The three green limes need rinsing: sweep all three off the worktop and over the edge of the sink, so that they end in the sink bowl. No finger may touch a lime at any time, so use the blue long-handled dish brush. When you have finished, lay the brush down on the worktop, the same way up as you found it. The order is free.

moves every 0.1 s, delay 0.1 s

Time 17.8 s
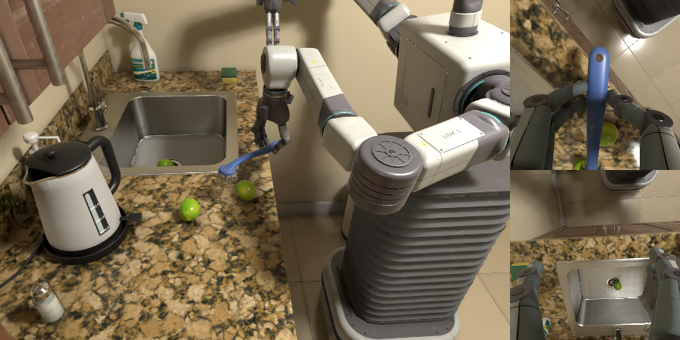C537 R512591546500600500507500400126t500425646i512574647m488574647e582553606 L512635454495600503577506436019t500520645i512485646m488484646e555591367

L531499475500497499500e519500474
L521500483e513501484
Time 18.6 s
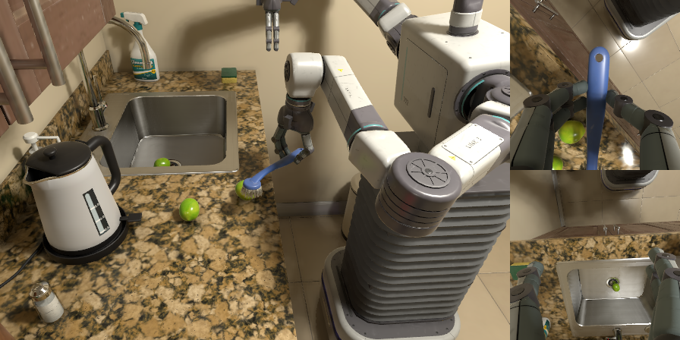C537 R512591546500600500507500400126t500425646i512574647m488574647e582552606 L524635444496600503579505439019t500520645i512485646m488484646e564590354

L501498498
L501498498500499500500
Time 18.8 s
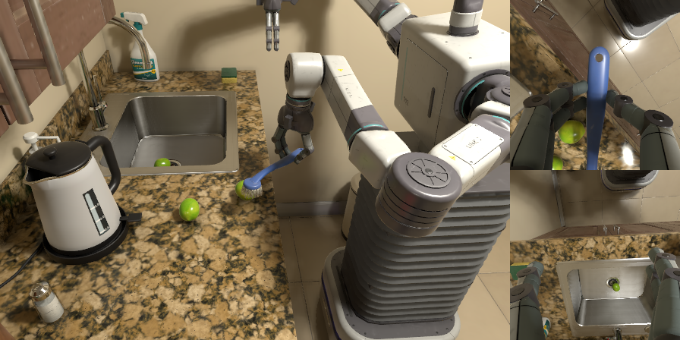C537 R512591546500600500507500400126t500425646i512574647m488574647e582552606 L524635444496600503579505439019t500520645i512485646m488484646e564590354

L501499498
hold
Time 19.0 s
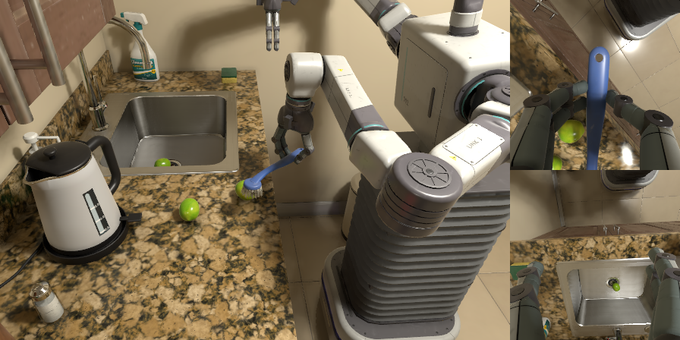C537 R512591546500600500507500400126t500425646i512574647m488574647e582552606 L524635444496600503579505439019t500520645i512485646m488484646e564590354

hold
hold
L502510501499500501500
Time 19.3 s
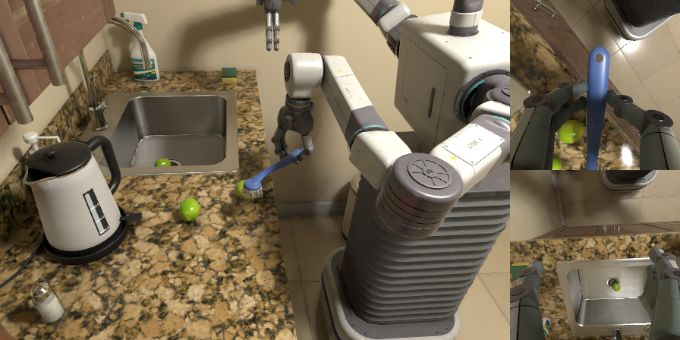C537 R512591546500600500507500400126t500425646i512574647m488574647e582552606 L524635444496600503579505439019t500520645i512485646m488484646e564591354

L503522502498501502500
L502528502
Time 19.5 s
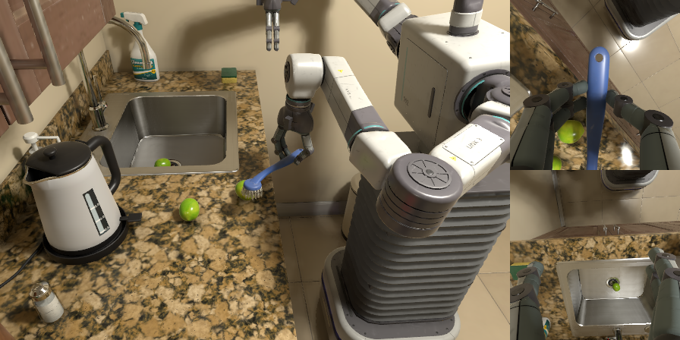C537 R512591546500600500507500400126t500425646i512574647m488574647e582552606 L524637444495600503579505439019t500520645i512485646m488485646e564591354

L501527501
L500522500
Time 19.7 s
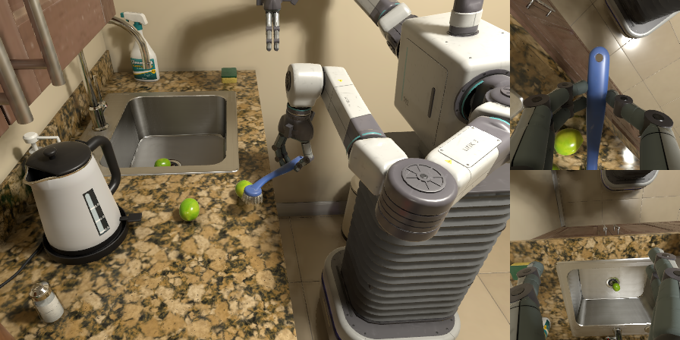C537 R512591546500600500507500400126t500425646i512574647m488574647e582552606 L524643445494600502579505439019t500520645i512485646m488485646e564594355

L500515501
L495506505
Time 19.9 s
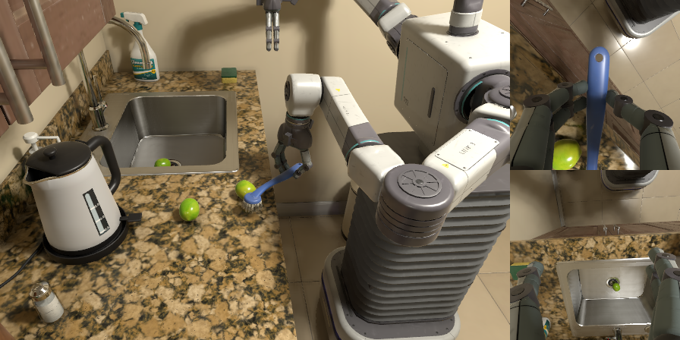C537 R512591546500600500507500400126t500425646i512574647m488574647e582552606 L524650445494600502579505439019t500520645i512485646m488485646e564597355

L490501510
L485499515
